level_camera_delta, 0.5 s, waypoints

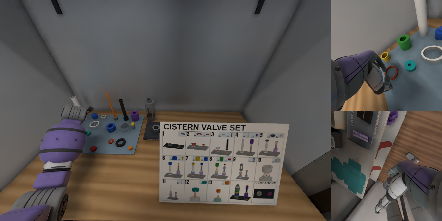R 115 661 -46, -96 12 26, 17 97 15, 96, tips 15 -12 123, 21 106 124, 4 106 125, -13 107 122. L -462 471 358, 0 100 0, 100 0 -5, 7, tips 18 -31 106, 18 -63 107, 6 -43 74, -10 -40 66. Base. Head 9 37. Camera 1338, 0 61 79, 100 0 0

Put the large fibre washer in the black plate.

R500500500t500500500i500500500m500500500r500500500 L500544501500500500499t500500500i500500500m500500500r500500499 B500500500
